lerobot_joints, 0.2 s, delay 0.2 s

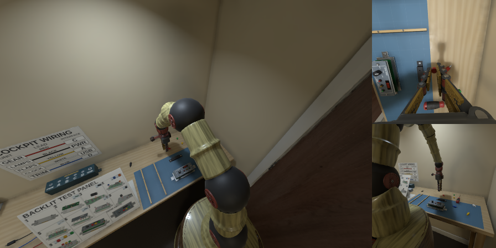R joints -6 19 34 86 0 40 92, 614 60 951, 1 0 -100, 100 7 1, 14. Torso joints 277. Base. Camera 53 157 1771, 64 -30 -71, -43 -90 0
{"j1.pos": -5.8, "j2.pos": 19.2, "j3.pos": 34.4, "j4.pos": 85.8, "j5.pos": 0.0, "j6.pos": 39.8, "j7.pos": 92.0, "grip.pos": 10, "t1.pos": 277.0, "forward.pos": 0.0, "left.pos": 0.0, "turn_left.pos": 0.0}

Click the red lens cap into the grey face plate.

{"j1.pos": -2.7, "j2.pos": 5.5, "j3.pos": 39.9, "j4.pos": 102.3, "j5.pos": 0.4, "j6.pos": 32.1, "j7.pos": 88.0, "grip.pos": 6, "t1.pos": 277.0, "forward.pos": 0.0, "left.pos": 0.1, "turn_left.pos": 0.0}
